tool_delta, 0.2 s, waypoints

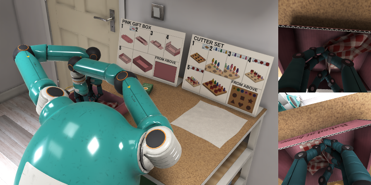R -261 849 1243, 4 99 10, -65 -5 76, 0, tips 0 -6 144, 12 5 146, -12 6 146. L -217 853 1314, -3 100 -4, 81 0 -59, 0, tips 0 3 143, 12 -8 142, -12 -4 147. Base. Camera 897, 0 53 85, 100 0 0

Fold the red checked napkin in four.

R496491485500500500500t500508497i500493497m500492497 L499510485500500500500t500481488i500507498m500521489
